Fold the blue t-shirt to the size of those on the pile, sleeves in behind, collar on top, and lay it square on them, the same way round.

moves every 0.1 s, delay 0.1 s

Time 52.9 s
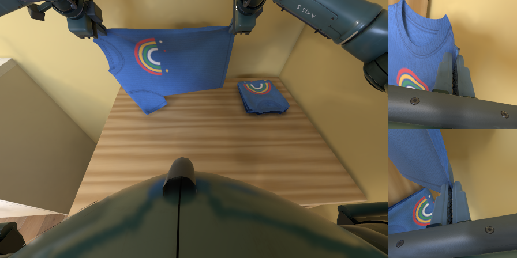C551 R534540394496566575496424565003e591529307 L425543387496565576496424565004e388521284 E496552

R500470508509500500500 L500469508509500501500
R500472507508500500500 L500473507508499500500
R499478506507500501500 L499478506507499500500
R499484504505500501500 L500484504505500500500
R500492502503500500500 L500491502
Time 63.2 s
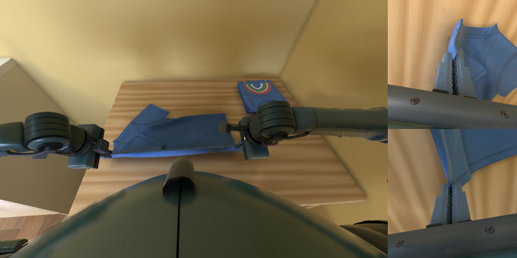C551 R540607310498596527494473596003e615553286 L430609303498596526494474596004e368539252 E496552

R501516484498500500500 L502517484498500500500e498502497
R501517484498500500500 L501517484498500500500e499501498
R501517484498500500500 L501517484498500500500
R501516485498500500500 L501517484
R501515486 L501515486498500500500
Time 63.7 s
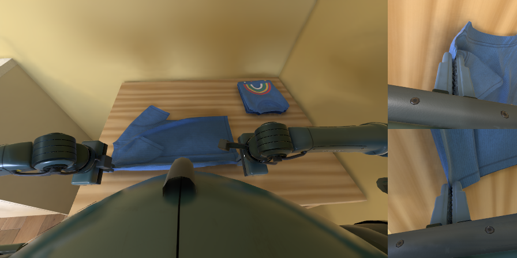C551 R540616301498597524494476597003e616558283 L431618295498597524494476597004e368542250 E496552

R501514488499500500500 L500514488
R501512491 L500512492
R500508494 L500509494
R500504497 L500504497
hold
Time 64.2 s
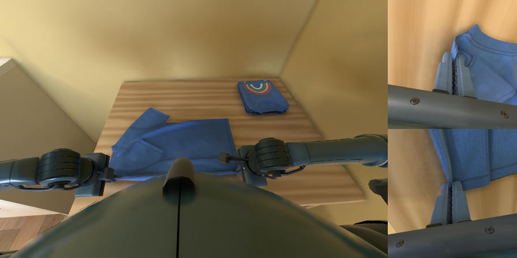C551 R540622297498597523494477597003e616561282 L431624290498597523494477597004e368543250 E496552

hold
hold
R500499498499500500512 L500500498499500499511
R500498497498500500500 L501499497498500499500
R500498498
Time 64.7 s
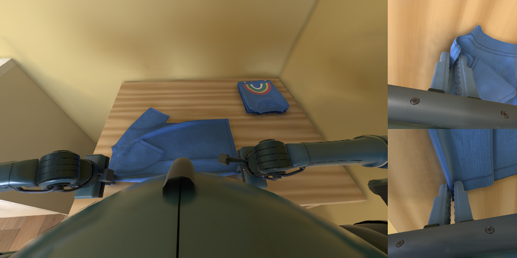C551 R540622296498598521494478597015e616560282 L431624289499598521494479598015e368543249 E496552

R500499499499500500510 L500499500499500500510
R500498497498500499500 L500498498498500500500
R501496496496500499506 L500496496496500500507
R500493496495500500500 L500493496495500500500
R501491497495500500505 L500490497495500500505
